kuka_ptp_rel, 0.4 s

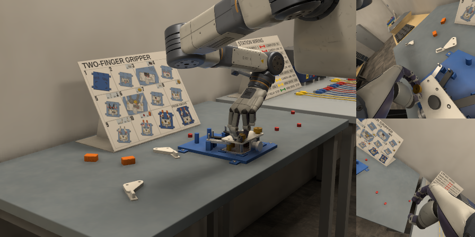R joints 64 124 -63 125 101 -49 5, 340 -500 1130, 0 0 -100, 100 0 0, 33, tips 15 23 124, 24 71 125, 7 70 125, -10 40 66, -21 39 60. L joints 69 -5 -105 91 -105 115 11, 359 -28 866, 0 0 -100, 0 -100 0, 19, tips 15 -29 124, 23 -63 125, 6 -63 125, -10 -42 57, -22 -41 51. Torso joints 758. Base. Camera -401 1024 1233, 67 -70 -24, -72 -69 -2

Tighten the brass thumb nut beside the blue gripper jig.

R: PTP_REL {A1 0.03, A2 -0.02, A3 0.08, A4 -0.11, A5 0.13, A6 -0.11, A7 -0.11}
L: PTP_REL {A1 3.69, A2 3.45, A3 -7.39, A4 16.00, A5 -21.43, A6 -5.84, A7 -31.06}
L: GRIP(3.8)
L: SET_ring({ring_x 0.3, ring_y -1.7, ring_z -0.8})
L: SET_little({little_x -0.5, little_y -1.3, little_z -1.1})
